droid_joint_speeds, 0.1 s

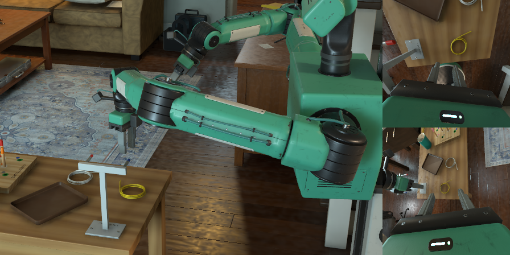R joints -11 98 18 130 87 -52 53, 512 -355 1060, 58 28 -76, 1 -94 -33, 60. L joints 102 -6 -107 68 -72 77 -136, 606 -150 954, 1 -1 -100, -44 -90 0, 33. Torso joints 596. Camera 313 1512 1781, 6 -91 -41, -100 -7 1

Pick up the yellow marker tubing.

[-0.05, -0.93, -0.15, 0.37, -1.19, 0.01, 0.28, 0.45, -0.31, -0.32, -0.10, -0.25, -0.19, -0.17, -0.21, 0.70, 0.000]
